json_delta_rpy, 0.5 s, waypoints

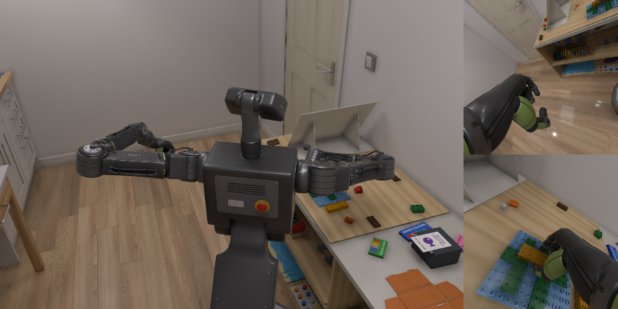R 507 -252 43, 17 9 -98, 51 -86 0, 19, tips 16 23 124, 16 70 125, 7 45 63, -10 43 56, -22 42 51. L 280 423 231, 1 0 -100, -92 39 -1, 18, tips 17 -24 106, 17 -70 108, 7 -44 74, -10 -40 66, -21 -39 59. Base. Camera -1010 -209 1118, 82 22 -52, 23 -97 -5

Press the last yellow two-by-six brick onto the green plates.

{"right": {"position": {"x": -41.0, "y": -14.4, "z": 26.7}, "rotation": {"roll": -1.5, "pitch": 2.5, "yaw": 0.7}, "grip": 0.74, "thumb": {"thumb_x": -1.0, "thumb_y": -35.4, "thumb_z": -1.1}, "index": {"index_x": -0.3, "index_y": 35.5, "index_z": -1.2}, "middle": {"middle_x": -0.6, "middle_y": -1.7, "middle_z": 10.3}, "ring": {"ring_x": 0.1, "ring_y": -2.0, "ring_z": 8.0}, "little": {"little_x": 0.7, "little_y": -2.7, "little_z": 6.3}}, "left": {"position": {"x": -0.6, "y": 0.5, "z": 0.1}, "rotation": {"roll": -0.1, "pitch": 0.0, "yaw": 0.0}, "grip": 0.19, "thumb": {"thumb_x": 0.3, "thumb_y": -0.3, "thumb_z": 0.6}, "index": {"index_x": 0.0, "index_y": -0.1, "index_z": 0.0}, "middle": {"middle_x": 0.0, "middle_y": -0.1, "middle_z": -0.3}, "ring": {"ring_x": 0.0, "ring_y": 0.0, "ring_z": 0.1}, "little": {"little_x": 0.2, "little_y": 0.0, "little_z": 0.1}}}
